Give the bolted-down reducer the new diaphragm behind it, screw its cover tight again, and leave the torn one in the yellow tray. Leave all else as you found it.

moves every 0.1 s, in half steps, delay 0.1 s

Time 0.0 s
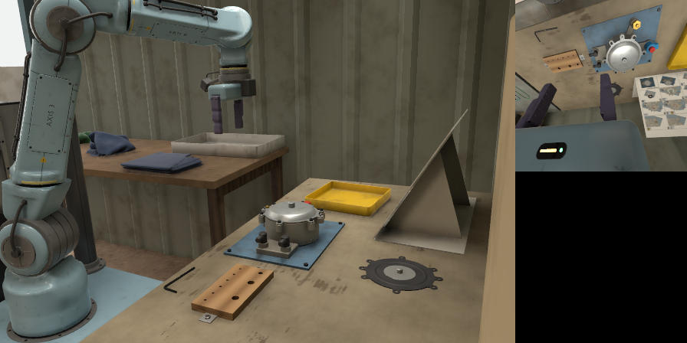C514 R487533480499600500546500589072e416478440

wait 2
R501500498 B500500501
R500500496 B500500502
R501500494500502500500 B500501503
R502500492 B500501504
R502500492500502500500 B500501504
R501500489500502500500 B500501505
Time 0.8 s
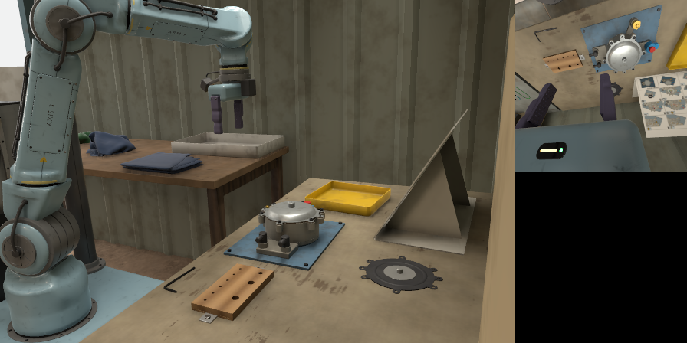C514 R487533480499600500546500589072e416477440

R503500488500502500500 B500501506
R504500487500504500500 B500501508
R502500483500504500500 B500501508
R502500483500504500500 B500502509
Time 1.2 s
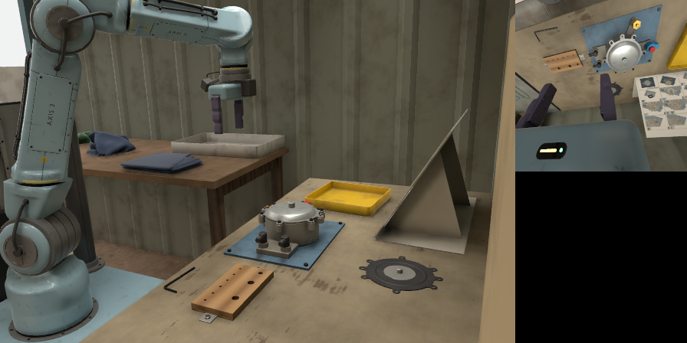C514 R487533480499600500547500588072e415477441

R503500481 B500502510
R503500481500504500500 B500502511
R503500479500504500500 B500502511
R504500478500506500500 B500503512
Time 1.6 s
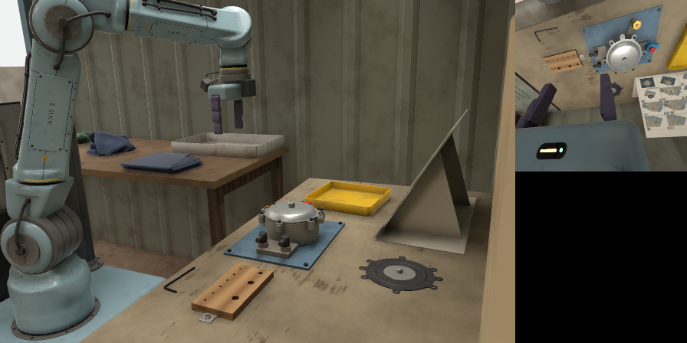C514 R487533479499600500547500588072e414477442

R505500476500506500500 B500503513
R504500473500506500500 B500503514
R505500471500506500500 B500503515
R503500470500506500500 B501503516
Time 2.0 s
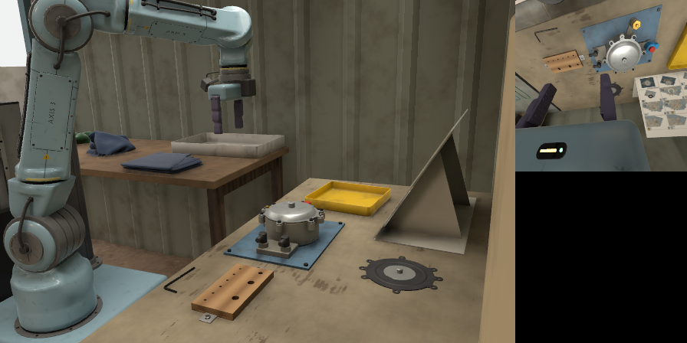C514 R487533480499600500547500588072e414477443

R503500470500506500500 B501503516
R504500469500506500500 B500503516
R504500469498506499500 B500503517
R506500465500508500500 B500503518
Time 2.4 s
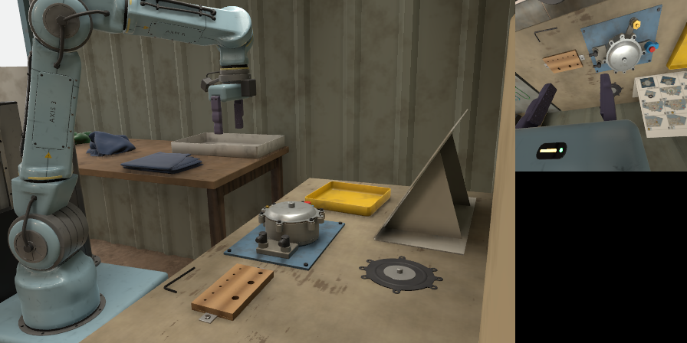C514 R487533480500600501547500588072e413476445

R504500464500508500500 B501504519
R504500464500508500500 B501504520
R505500462499508502500 B500504520
R502498463500508500500 B501504520
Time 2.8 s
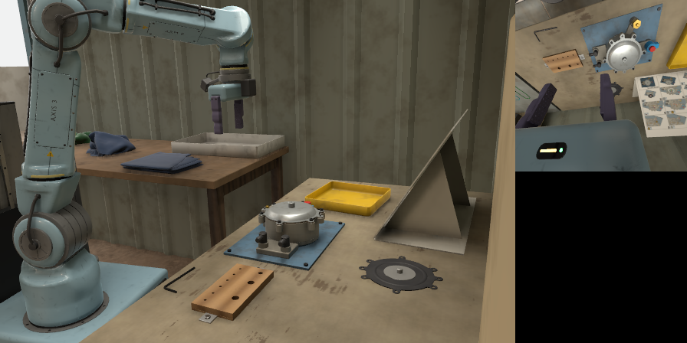C514 R487533479500600501547500588072e412476448

R506500461500508500500 B501504521
R504502460500508500500 B501505522
R501500461500508500500 B501505522
R505500458500510500500 B501505522
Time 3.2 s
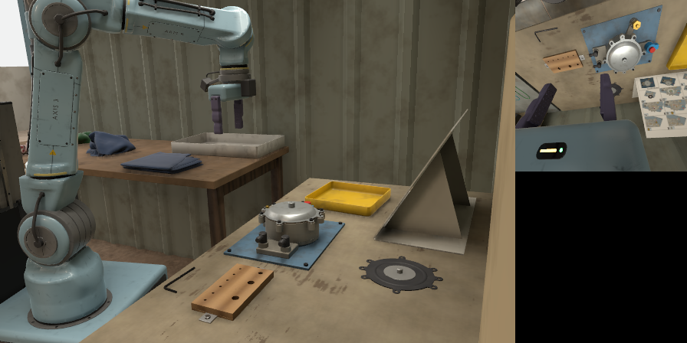C514 R486533480500600500546500589072e411476450

R502500459498510499500 B501504523
R506500456498508499500 B501504523
R505500458500508500500 B502504523
R504500455500510500500 B502505523
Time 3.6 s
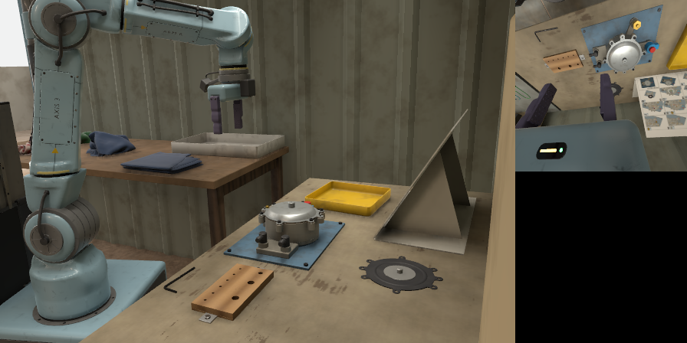C514 R487533480500600500546500589072e410475454

R504500455500510500500 B501505524
R500498458500510500500 B502505524
R504500455500510500500 B502505524
R504500455500510500500 B502505525
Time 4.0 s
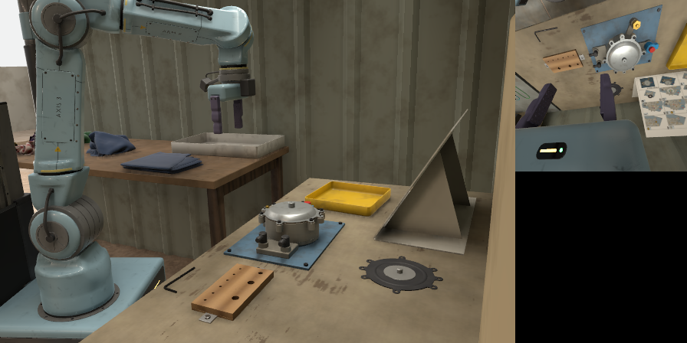C514 R487533480500600500547500588072e409475456

R502500454500510500500 B502505525
R503502453499510502500 B502505525
R501500456500510500500 B503505525
R502500454500510500500 B503505525
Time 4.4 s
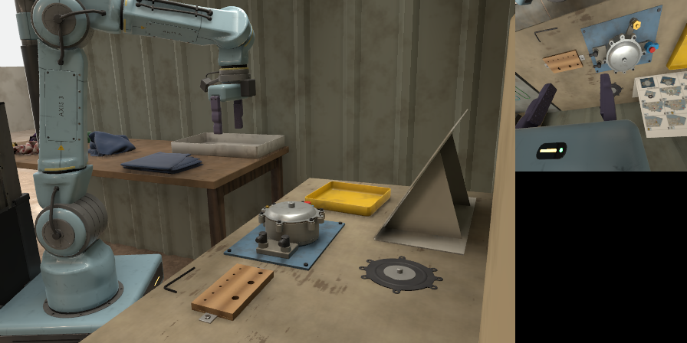C514 R486533480499600500547500589072e408475460

R502500454500510500500 B502505525
R502500454500510500500 B502504525
R502500454500510500500 B503504524
R502500454498510499500 B503505524
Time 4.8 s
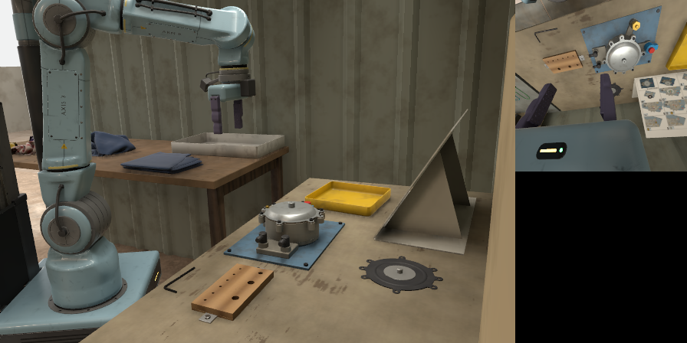C514 R487533480499600501547500588072e407475462

R500498458498510499500 B503505525
R501500456500508500500 B503504525
R502500454500508500500 B503504524
R501500456500510500500 B503504524
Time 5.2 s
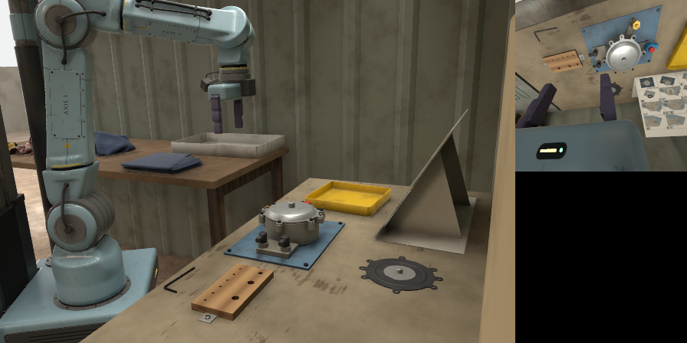C514 R487533480500600500546500589072e407474465

R500500460499510502500 B503504524
R500500458499510502500 B503504524
R500500460500510500500 B503504523
R500500460500510500500 B503504523
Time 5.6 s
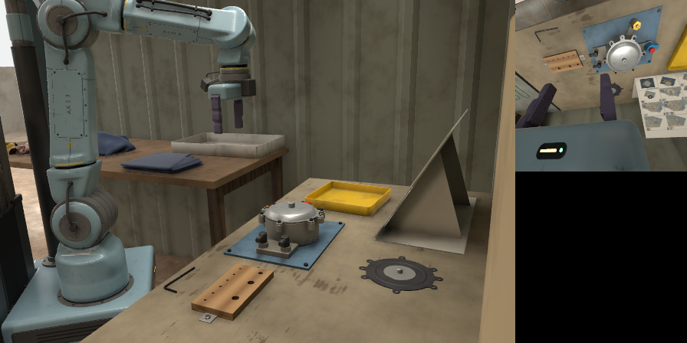C514 R487533480499600500546500589072e407474468

R500500460500508500500 B503504522
R501500461500508500500 B503503522
R501500462500508500500 B503503522
R501500462500508500500 B503503521
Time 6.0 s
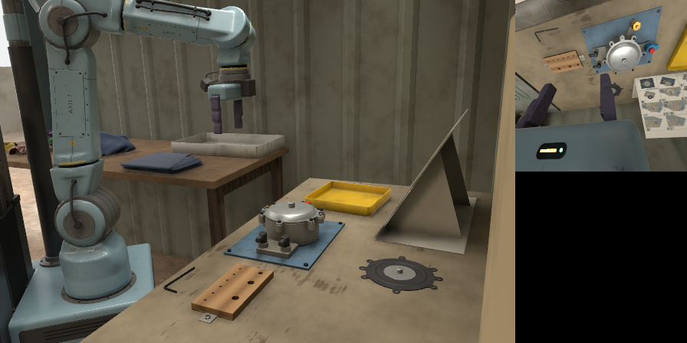C514 R487533480499600500546500589072e406474470

R500500464498508499500 B504503520
R501500462500508500500 B503503520
R499500466500508500500 B503503520
R498500468500508500500 B503503520
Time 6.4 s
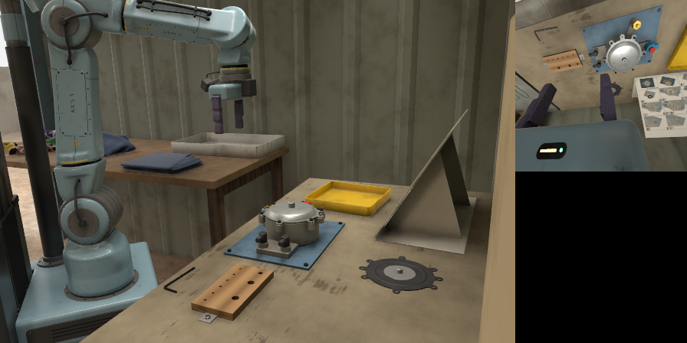C514 R487533480499600500546500589072e406474473

R500502469500508500500 B503503519
R497500470500508500500 B503502517
R501500470500506500500 B502502516
R500500473500506500500 B502502516
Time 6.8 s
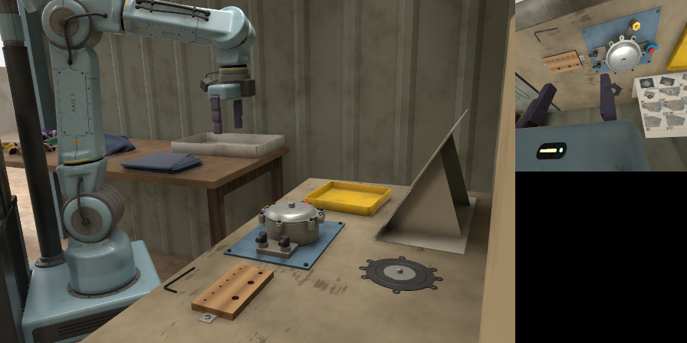C514 R487533480499600500546500589072e406474474

R500498473500506500500 B503502516
R502500474500506500500 B503502516
R498500477500506500500 B502502515
R499500475500506500500 B502502513
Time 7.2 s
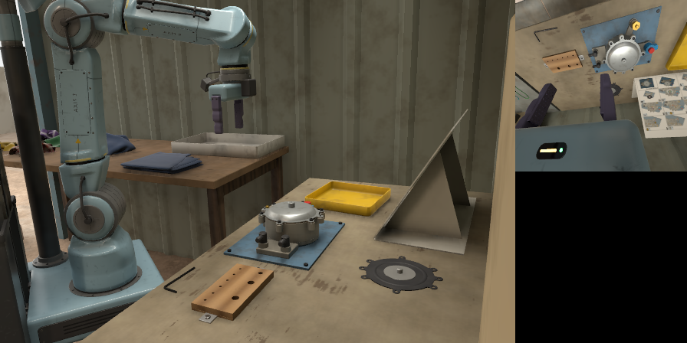C514 R487533481499600501546500589072e406474477

R500500478500506500500 B502501512
R501500480 B502501512
R498500481498504499500 B502501511
R499500484498504499500 B502501511
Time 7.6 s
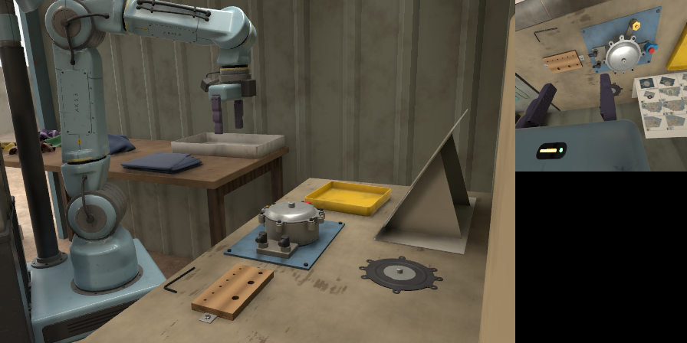C514 R487533480499600500546500589072e406474478

R501500485500504500500 B501501510
R501500485500504500500 B501501509
R500500487500504500500 B501501507
R501500489 B501501507
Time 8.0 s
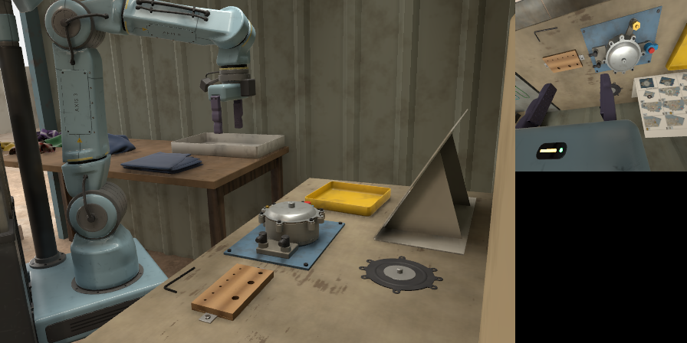C514 R487533480500600500546500589072e406474478

R498500490500502500500 B501500506
R500500491 B501500505
R499500493500502500500 B501501504
R500500496 B501501504
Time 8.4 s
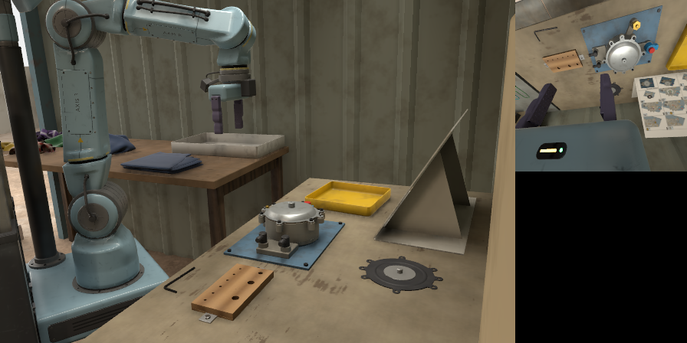C514 R487533480500600500546500589072e406474479

R502500496
B500500501
R498500499
R498500499
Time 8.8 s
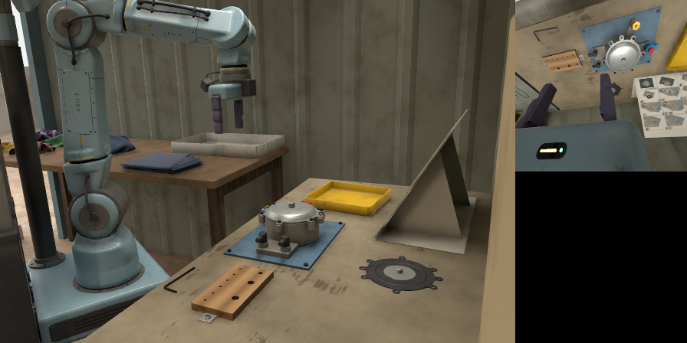C514 R487533480500600500546500589072e406474479

hold
hold
hold
R506502496500490500500
R514510489500478500500
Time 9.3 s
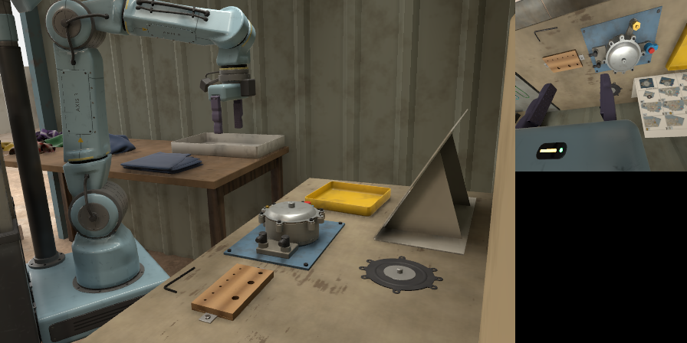C514 R487533480500600500545500589072e406474479

R527546482500462500500
R536584477500448500500
R542602474500440500500
R540602473500440500460
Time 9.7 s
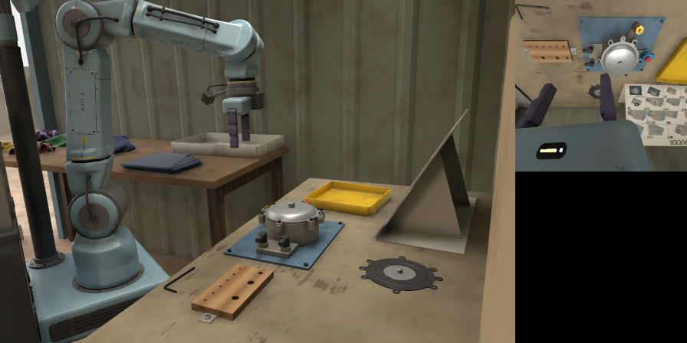C514 R493546476499600500514500599072e416475480

R540604473498438499460
R543604472498440499460
R539596475500444500460
R533590478500450500468
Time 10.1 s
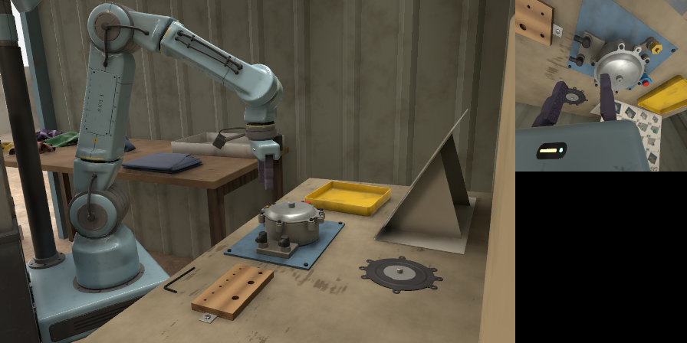C514 R501565471500600500474500597045e429477480

R520572485501468498500
R510548494499486497500
R504526497
hold
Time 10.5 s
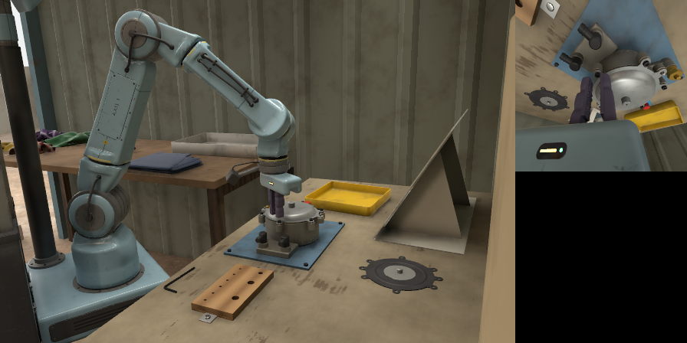C514 R505581467500600500450500587013e441481479

R500500500500500500500
hold
R500502500
R500508500
R501514498502500501487
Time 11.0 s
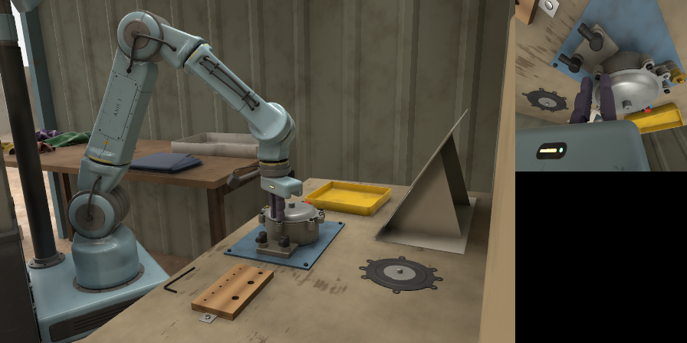C514 R506582467500600500450500586013e442482479

R500512500
hold
hold
R498502504
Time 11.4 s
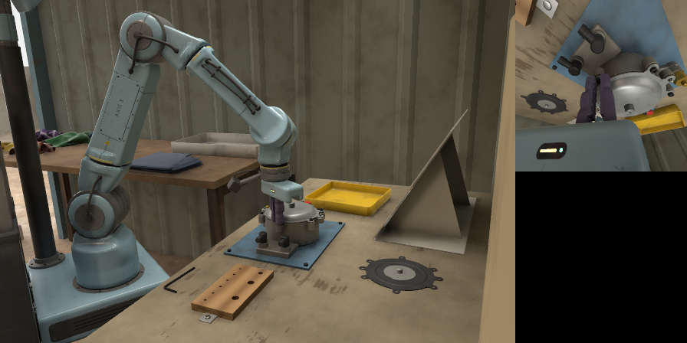C514 R506584467500600500450500587007e443482479

hold
R498502504500492500500
R499502502500458500500
R498502499500420500500
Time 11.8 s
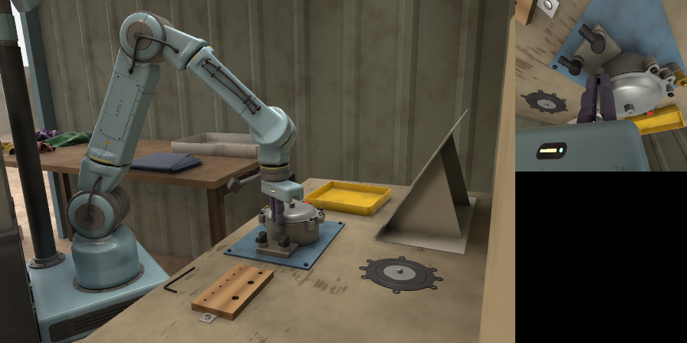C514 R506584467500600500448500585006e443482479

R499502497500400500500
R499502497499398502500
R501502498499398502500
R501502498502410501510
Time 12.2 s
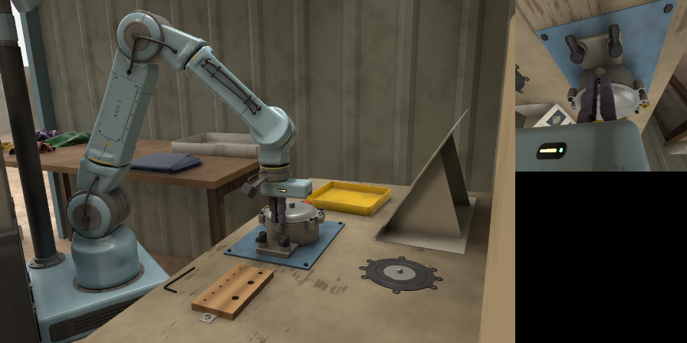C514 R506584466500600500403500525006e443482474

R497502501502470501506
R496502505500538500500
R498502513500570500500
R504500515500570500500
